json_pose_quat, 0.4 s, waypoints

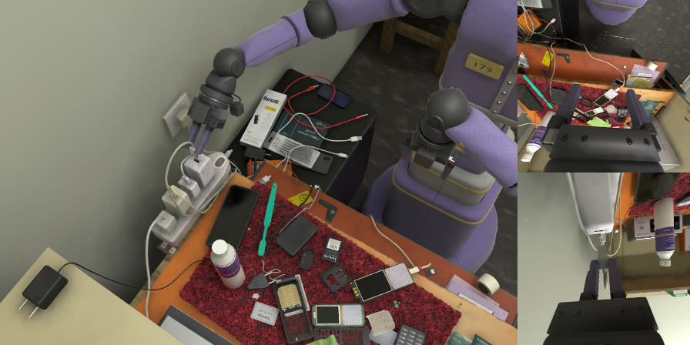R 454 -449 163, 84 1 -54, -2 100 -1, 14. L 275 -36 194, 0 0 -100, 0 100 0, 68. Camera 792 31 1082, -34 -32 -88, -55 83 -9
{"right": {"position": [0.454, -0.449, 0.163], "rotation": [0.480, -0.013, 0.877, 0.000], "gripper": 0.014}, "left": {"position": [0.275, -0.036, 0.194], "rotation": [0.001, 0.000, -1.000, -0.001], "gripper": 0.068}}

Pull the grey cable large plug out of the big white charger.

{"right": {"position": [0.439, -0.407, 0.152], "rotation": [0.381, -0.210, 0.899, -0.052], "gripper": 0.000}}
